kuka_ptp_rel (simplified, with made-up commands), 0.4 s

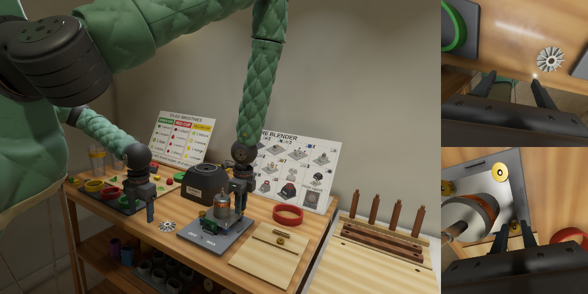R joints -51 145 -17 125 -123 8 -168, 479 -521 67, 0 0 -100, 95 -30 0, 27. L joints 69 4 -109 120 -119 84 104, 356 -204 48, 0 -1 -100, -29 -96 1, 74. Torso joints 862. Base. Camera -314 -654 524, 93 25 -28, 27 -96 3

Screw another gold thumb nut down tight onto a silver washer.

R: PTP_REL {A1 1.88, A2 -4.74, A3 1.81, A4 -0.12, A5 12.26, A6 4.44, A7 17.04}
R: GRIP(16.5)
L: PTP_REL {A1 0.01, A2 -0.06, A3 0.02, A4 0.01, A5 0.03, A6 0.06, A7 0.06}
